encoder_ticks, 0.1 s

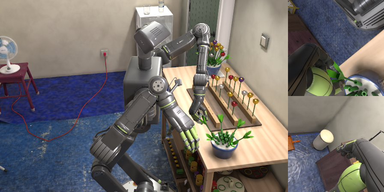R joints 91 113 -32 129 -82 113 -132, 200 -460 433, -1 0 -100, 82 -57 0, 96, tips 15 -12 123, 21 106 124, 4 106 125, -13 107 122, -28 104 102. L joints 119 23 -125 130 94 -32 -72, 328 6 175, 59 -25 -77, 80 36 49, 8, tips 15 -30 123, 15 -61 125, 7 -44 64, -10 -41 58, -22 -41 53. Torso joints 449. Base. Camera 157 -1307 1149, -9 84 -53, 99 10 -2
3087,3329,1680,3513,1117,3328,544,96,15,-12,123,21,106,124,4,106,125,-13,107,122,-28,104,102,3404,2304,624,3527,3121,1688,1228,8,15,-30,123,15,-61,125,7,-44,64,-10,-41,58,-22,-41,53,449,0,0,2048

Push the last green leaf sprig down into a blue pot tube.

3088,3329,1679,3514,1117,3327,544,96,15,-12,123,21,106,124,4,106,125,-13,107,122,-28,104,102,3401,2295,614,3517,3120,1698,1225,0,16,-35,122,16,-56,123,7,-44,64,-10,-41,58,-21,-40,53,450,0,0,2048
